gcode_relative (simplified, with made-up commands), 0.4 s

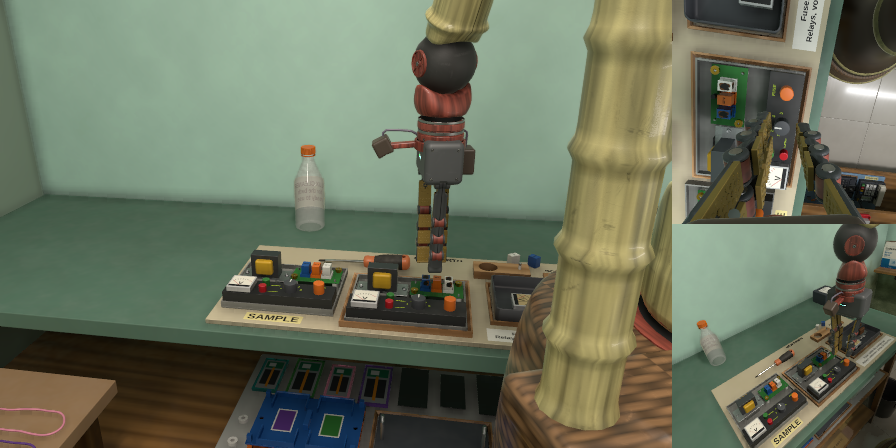R 466 89 1008, -1 0 -100, -98 21 1, 25. Base. Camera -277 392 1375, 91 -19 -37, -21 -98 -1

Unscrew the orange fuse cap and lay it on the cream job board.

G91 G1 X-9.5 Y-21.3 Z-6.4 A-0.5 B0.0 C-37.8 S24.5
